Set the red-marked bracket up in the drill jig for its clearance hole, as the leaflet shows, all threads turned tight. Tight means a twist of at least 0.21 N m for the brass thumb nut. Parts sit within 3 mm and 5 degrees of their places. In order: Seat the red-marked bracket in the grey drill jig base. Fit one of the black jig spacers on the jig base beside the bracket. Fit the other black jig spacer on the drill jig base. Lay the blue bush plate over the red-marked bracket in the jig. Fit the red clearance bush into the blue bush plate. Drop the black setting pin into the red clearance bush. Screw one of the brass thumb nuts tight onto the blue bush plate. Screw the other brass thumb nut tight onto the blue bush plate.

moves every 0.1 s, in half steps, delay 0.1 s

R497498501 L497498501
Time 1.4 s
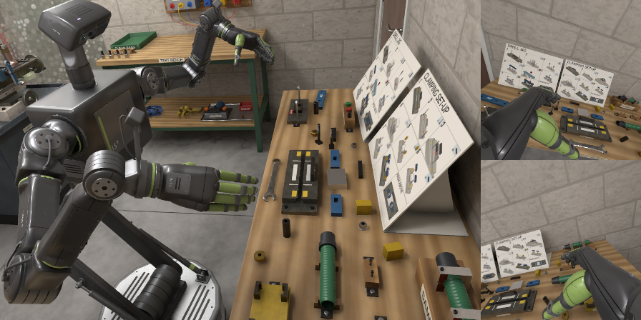C533 R477606399546559567586491449096t515488623i521606624m504606625r487607622l472604602e381635373 L496599550515561422402499481096t515512623i521394624m504394625r487393622l472396602e432629618

Rm500498500
Ri498500500m500481499r500489501l500498501
R498498499i496500500m500456485r500458494l502476507 L498498499
Ri495500500m502445462r502437467l506446496
Rm502460456r503450448l507439468
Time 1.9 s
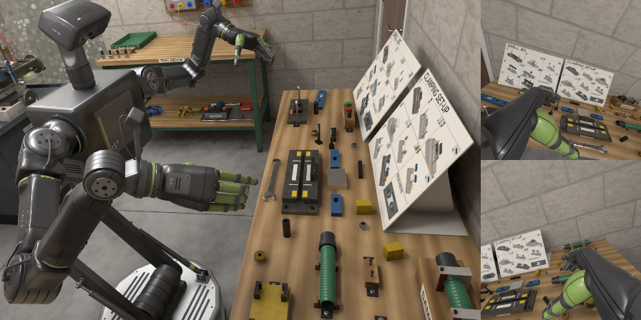C533 R477606399546559567586491449086t515488623i518605624m504572617r487576620l473589608e381635373 L496599550515561422402499481096t515512623i521394624m504394625r487393622l472396602e432629618

Ri498500500l505462455
Rl501489465
Rm500499494l500500486
Rt500501500i500499500m500500495r500501495l500501494
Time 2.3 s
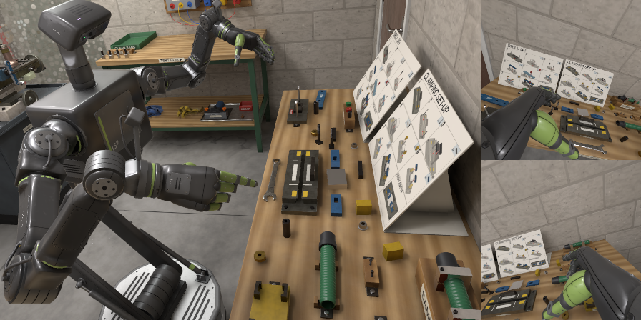C533 R477606399546559567586491449072t515488623i515605624m506543578r490539571l478538563e381635373 L496599550515561422402499481096t515512623i521394624m504394625r487393622l472396602e432629618

R498500496t500512501i500489501
R499504494t500514501i500488501
R499504494t500514501i500487501r500500499
R498502496t500517501i500483501m500500499r500500498l500501498
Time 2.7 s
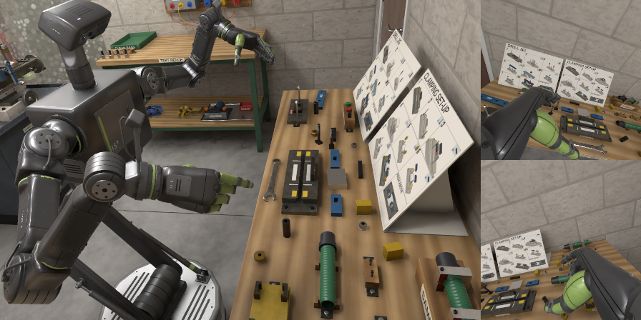C533 R478607398546559567586491449054t515500624i516594625m506544574r490541566l478539560e380636373 L496599550515561422402499481096t515512623i521394624m504394625r487393622l472396602e432629618

Rt500504500i500495500m501500500r500500499l501500500
Rt501521498i501480498m500500499r500500499l501500499
Rt500496499i500505499m500500501r500500501l500500501
Ri499507500
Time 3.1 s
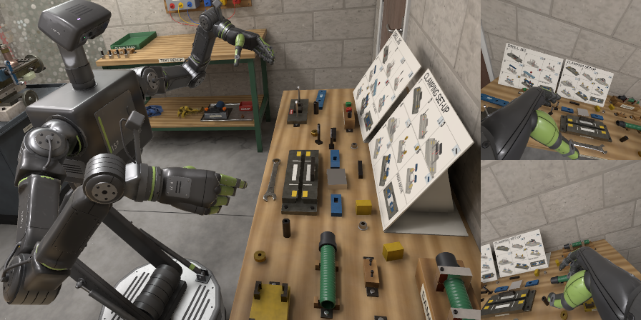C533 R477607398546559567586491449029t516516624i516576625m506544574r490540565l479539559e380636373 L496599550515561422402499481096t515512623i521394624m504394625r487393622l472396602e432629618

hold
R497496501
hold
hold
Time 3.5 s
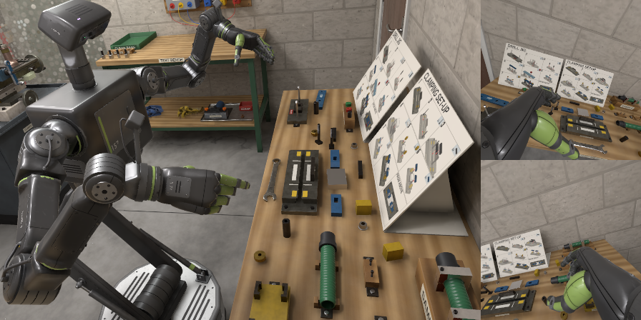C533 R477607398546559567586491449045t515506624i515588625m506544575r490540566l478539560e380636373 L496599550515561422402499481096t515512623i521394624m504394625r487393622l472396602e432629618

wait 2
R497496501501500498500
R498494506506498499500
R501492513509494496500e500500500
R503488518515492495500e498498499
R502482523520492494500e498498499
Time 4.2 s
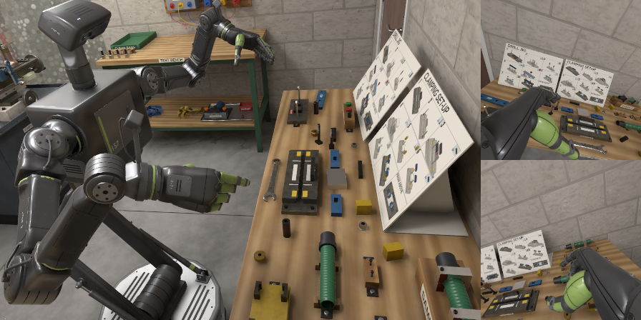C533 R478606400545556570586492450045t515506624i515588625m506544575r490540566l478539560e380636373 L496599550515561422402499481096t515512623i521394624m504394625r487393622l472396602e432629618

R502476527526490493500e498500499
R502472530530488490500e500500500
R502466530536488492500e500500500
R502460527543488492500e500498500
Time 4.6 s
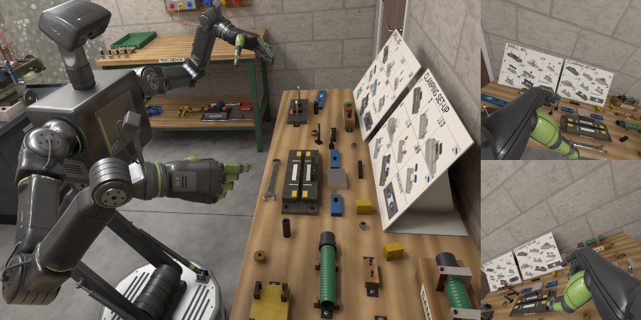C533 R479601406542539582590496456045t515506624i515588625m506544575r490540566l478539560e380636373 L496599550515561422402499481096t515512623i521394624m504394625r487393622l472396602e432629618

R502454523549488490500e498498499
R503448514555488492500e498500499
R504444505561490493500e500500500
R505442492565492494500e497500501
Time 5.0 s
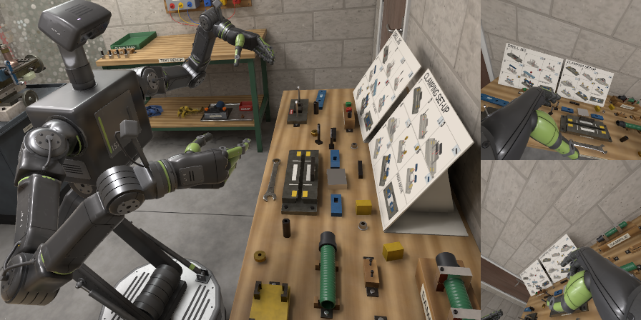C533 R480588412534499594594507466045t515506624i515588625m506544575r490540566l478539560e380635373 L496599550515561422402499481096t515512623i521394624m504394625r487393622l472396602e432629618

R508444476571494495500e497500501
R512448458577498499500e498500499
R518456441581500503500e498500499
R523466422584504506500e500500500
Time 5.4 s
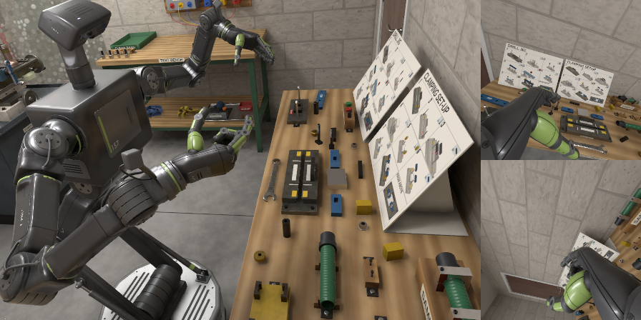C533 R482576406531456584595520475045t515506624i515588625m506544575r490540566l478539560e380635373 L496599550515561422402499481096t515512623i521394624m504394625r487393622l472396602e432629618

R528484407586506509500e498498499
R532506393589510513500e498498499
R535526385591512517500e498498499
R537550381592514523500
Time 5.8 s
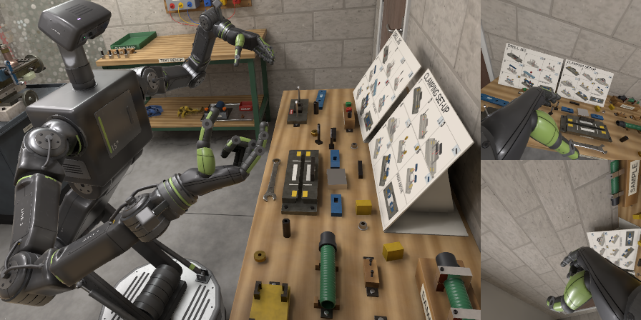C533 R489571385539417540592539490045t515506624i515588625m506544575r490540566l478539560e379635373 L496599550515561422402499481096t515512623i521394624m504394625r487393622l472396602e432629618

R536570386591514524500
R532586393592514527500
R526596406589514528500e505486496
R519598417587514527500
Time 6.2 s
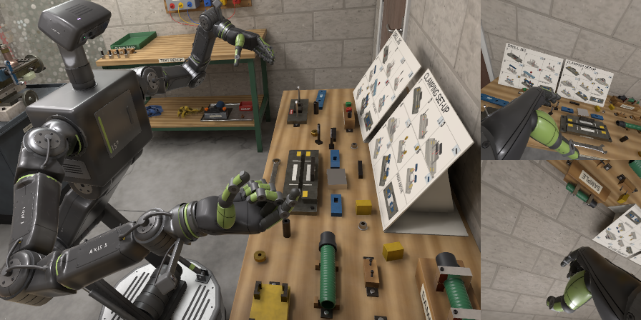C533 R498587357557421475582555514045t515506624i515588625m506544575r490540566l478539560e380633372 L496599550515561422402499481096t515512623i521394624m504394625r487393622l472396602e432629618

R514600433586514526500
R505594447582514523500
R499586460579514521500e511468493
R495576471577516520500e511464493
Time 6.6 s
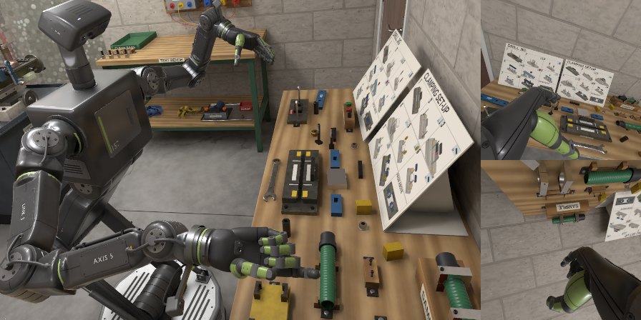C533 R502610340563465431575553541045t515506624i515588625m506544575r490540566l478539560e382629371 L496599550515561422402499481096t515512623i521394624m504394625r487393622l472396602e432629618

R488564481574516518500e513464494
R483554489570516516500e510466495
R480546494567516514500e510466495
R479538503562516513500e509468496
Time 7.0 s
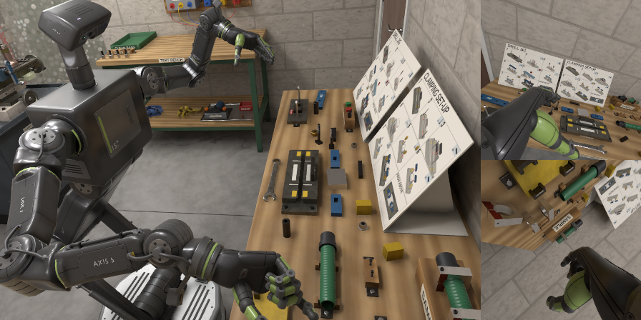C533 R500628334554517418574536556045t515506624i515588625m506544575r490540566l478539560e384622370 L496599550515561422402499481096t515512623i521394624m504394625r487393622l472396602e432629618

R479528508556516512500e507470497
R476522511554516512500e508474498
R477514514549514512500e507478500
R479506515544512509500e503478499
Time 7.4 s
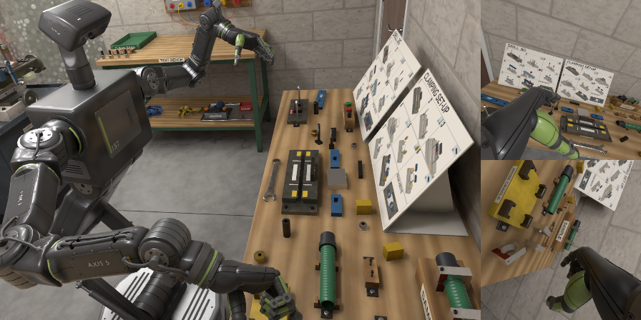C533 R494637336539560430580516558045t515506624i515588625m506544575r490540566l478539560e386614369 L496599550515561422402499481096t515512623i521394624m504394625r487393622l472396602e432629618

R480504516538512507500e501478498
R482500514533510507500e501478498
R484498514527508505500e501482498
R486496510524508503500e498486499
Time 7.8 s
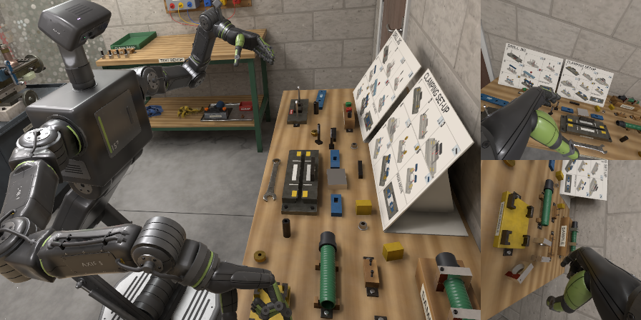C533 R490639339530578445583507555045t515506624i515588625m506544575r490540566l478539560e386611369 L496599550515561422402499481096t515512623i521394624m504394625r487393622l472396602e432629618

R487496509519506503500
R491496506512504503500
R495496504508502503500
hold
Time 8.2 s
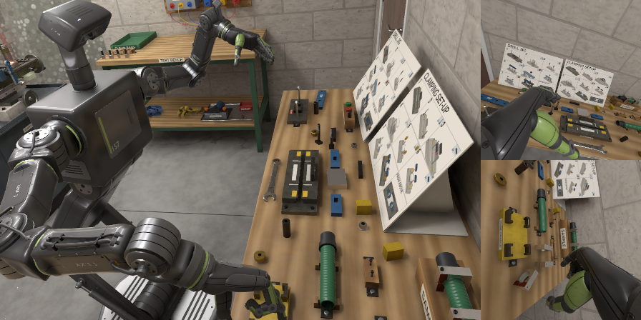C533 R488639342526586455586501552045t515506624i515588625m506544575r490540566l478539560e386609369 L496599550515561422402499481096t515512623i521394624m504394625r487393622l472396602e432629618

hold
hold
R496524502
R495552504
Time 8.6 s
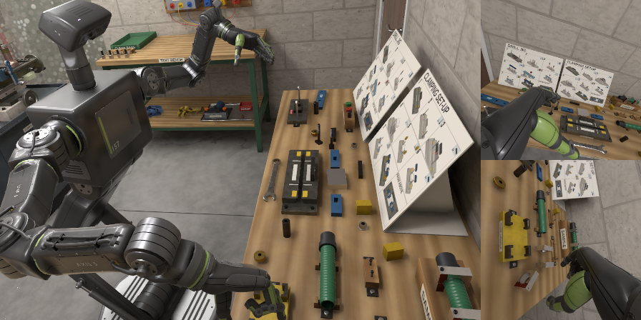C533 R488639342525586457586501551045t515506624i515588625m506544575r490540566l478539560e386608369 L496599550515561422402499481096t515512623i521394624m504394625r487393622l472396602e432629618

R495572504
R497574501
R498554499
R501530498
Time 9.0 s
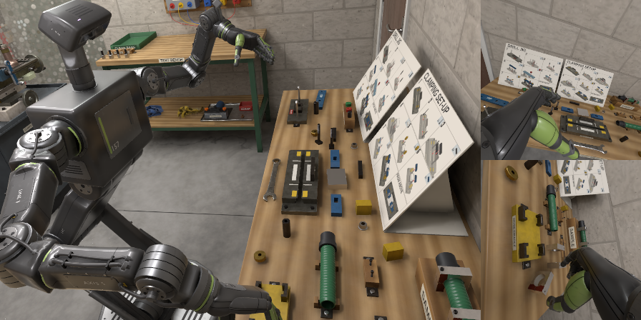C533 R487656342525587457586501551045t515506624i515588625m506544575r490540566l478539560e384615369 L496599549515561422402499481096t515512623i521394624m504394625r487393622l472396602e432629618

R501512498
hold
R498498499
hold
hold
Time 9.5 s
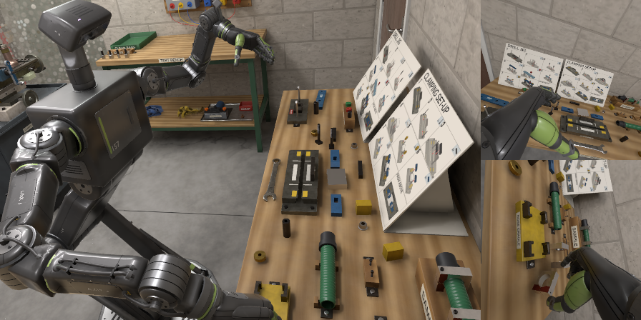C533 R488658342525586457586501551045t515506624i515588625m506544575r490540566l478539560e385616369 L496599550515561422402499481096t515512623i521394624m504394625r487393622l472396602e432629618

hold
R504510493
R509520486499500497500
R509524486e514504504
R506524487t499507500i500495500
